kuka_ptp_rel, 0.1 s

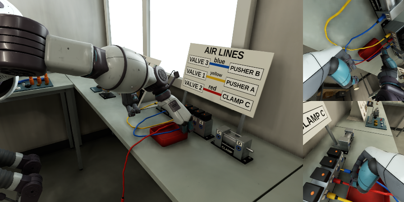R joints -8 114 24 97 -107 61 -46, 769 -615 899, 41 22 -88, -1 -97 -25, 0, tips 25 46 133, 28 64 136, 9 56 79. L joints 120 1 -90 87 106 -38 155, 612 -477 990, -19 -98 3, 1 2 100, 25, tips 21 -35 153, 30 -81 155, 6 -81 155. Torso joints 327. Camera 279 -1184 1320, 47 80 -37, 86 -50 0

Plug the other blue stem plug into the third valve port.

R: PTP_REL {A1 -0.08, A2 0.12, A3 0.06, A4 -0.16, A5 0.13, A6 -0.07, A7 -0.06}
L: PTP_REL {A1 0.06, A2 -0.02, A3 -0.04, A4 0.06, A5 -0.06, A6 0.04, A7 0.11}
